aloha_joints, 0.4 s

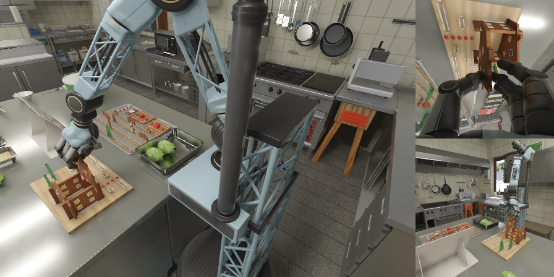R joints -61 18 -26 125 19 17 -73, 544 372 236, 33 20 -92, -10 98 18, 3, tips 0 -10 173, 30 34 178, 0 16 178, -30 34 178. Torso joints 568. Base. Camera -263 559 794, 51 -64 -57, -77 -64 3
[-1.073, 0.313, -0.454, 2.180, 0.328, 0.299, -1.268, 0.02, 0.000, -0.010, 0.173, 0.030, 0.034, 0.178, 0.000, 0.016, 0.178, -0.030, 0.034, 0.178, 0.568, 0.000, 0.000, 0.000]

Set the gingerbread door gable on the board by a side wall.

[-1.052, 0.326, -0.430, 2.185, 0.343, 0.279, -1.281, 0.00, 0.000, -0.006, 0.171, 0.030, 0.034, 0.178, 0.000, 0.008, 0.176, -0.030, 0.034, 0.178, 0.568, 0.000, 0.000, 0.000]
